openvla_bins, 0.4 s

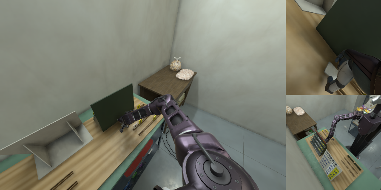R -152 239 757, 10 69 71, -79 -38 48, 30, tips 12 10 91, 13 68 91, 5 37 62, -8 34 55, -18 33 50. Base. Camera 682, 0 -78 -63

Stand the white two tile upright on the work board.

128 133 132 126 127 129 94 129 128 127 128 128 128 128 128 128 128 128 128 128 128 128 128 128 128
